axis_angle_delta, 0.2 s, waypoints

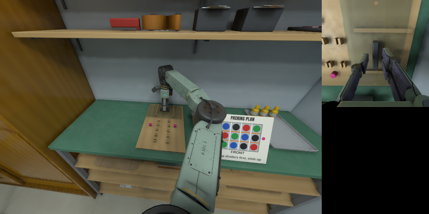R 870 50 63, 0 0 -100, 100 0 0, 30. Base. Camera 242 9 526, 80 9 -60, 11 -99 0

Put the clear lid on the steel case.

position: 0.0 0.0 -1.1
base: 0.0 0.0 0.0
